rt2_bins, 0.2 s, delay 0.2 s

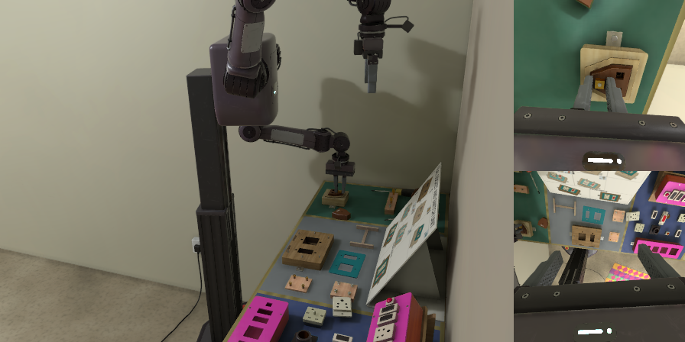R 425 -274 602, 0 0 -100, 0 -100 0, 110. L 359 218 57, 0 0 -100, -97 23 0, 19. Base. Camera 327 -1517 870, -16 91 -38, 99 15 -6

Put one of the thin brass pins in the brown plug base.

0 128 128 128 128 128 128 0 157 122 136 128 128 128 204 128 128 128
